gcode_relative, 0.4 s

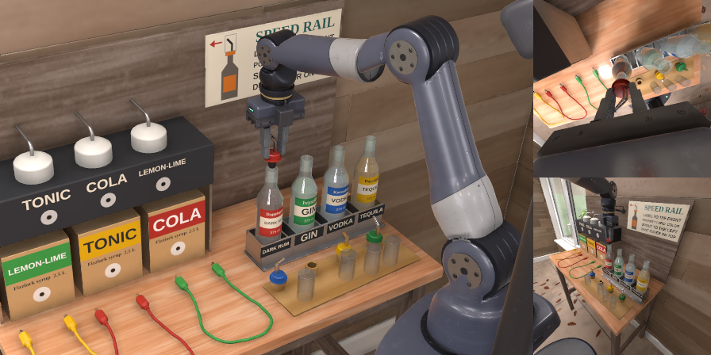R 564 -71 275, 0 0 -100, -39 -92 0, 27. Base. Camera -289 1112 1125, 50 -68 -53, -79 -61 5

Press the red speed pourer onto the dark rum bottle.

G91 G1 X0.1 Y0.5 Z-25.7 A0.0 B0.0 C0.0 S0.0
